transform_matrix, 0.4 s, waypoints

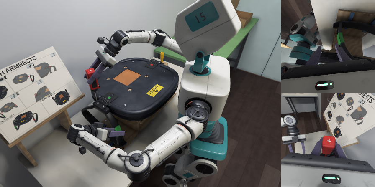R 593 159 474, 52 55 -66, 73 -69 1, 42. L 420 263 242, -36 -66 -66, 93 -22 -28, 60. Base. Camera 86 816 1057, 25 -71 -66, -95 -31 -3
right matrix: 0.447 0.726 0.523 0.593 0.479 -0.688 0.545 0.159 0.755 0.006 -0.655 0.474; gripper: 0.042
left matrix: -0.037 0.934 -0.355 0.420 0.715 -0.224 -0.662 0.263 -0.698 -0.279 -0.660 0.242; gripper: 0.060
base: 0.000 0.000 0.000

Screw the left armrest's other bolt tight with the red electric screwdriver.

right matrix: 0.447 0.726 0.523 0.589 0.479 -0.688 0.545 0.160 0.755 0.007 -0.655 0.486; gripper: 0.032
left matrix: -0.038 0.934 -0.356 0.419 0.715 -0.223 -0.662 0.263 -0.698 -0.280 -0.660 0.242
